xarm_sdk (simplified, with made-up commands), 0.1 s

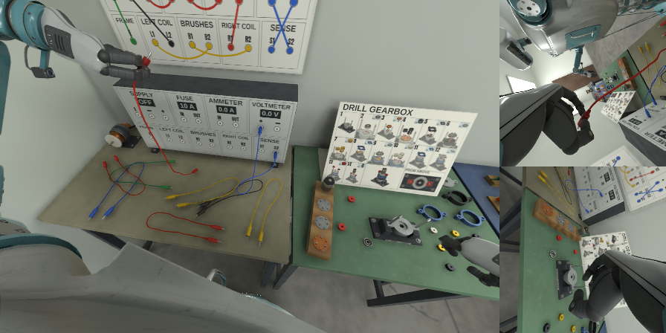R 376 -371 162, 30 -25 -92, 66 75 0, 11, tips 18 28 106, 17 66 108, 6 43 74. L 397 350 461, 81 -42 -41, 47 88 1, 1, tips 18 -35 106, 21 -57 108, 7 -45 63. Base. Head 21 51. Camera 110 28 618, 59 23 -77, 36 -93 0
right.set_servo_cartesian([375.9, -371.1, 162.3, 179.8, 23.1, 138.9])
right.set_gripper_position(99)
right.move_thumb(17.9, 28.2, 106.4)
right.move_index(17.4, 65.7, 107.8)
right.move_middle(6.4, 43.0, 73.6)
left.set_servo_cartesian([396.9, 349.7, 460.9, 179.2, 66.0, 151.4])
left.set_gripper_position(10)
left.move_thumb(18.1, -34.9, 106.3)
left.move_index(21.4, -56.9, 108.0)
left.move_middle(6.7, -45.0, 62.5)
base.move(0.0, 0.0, 0.0)
head.move(21.2, 50.5)

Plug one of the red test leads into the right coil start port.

right.set_servo_cartesian([375.9, -371.1, 162.6, 179.8, 23.1, 138.9])
right.set_gripper_position(100)
right.move_thumb(18.4, 28.3, 106.7)
right.move_index(17.4, 65.7, 107.1)
right.move_middle(6.3, 43.3, 73.5)
left.set_servo_cartesian([377.0, 343.5, 453.7, 179.8, 65.8, 151.6])
left.set_gripper_position(0)
left.move_thumb(19.1, -44.9, 101.4)
left.move_index(20.7, -46.5, 101.4)
left.move_middle(6.7, -44.6, 62.9)
base.move(0.2, 0.1, 0.0)
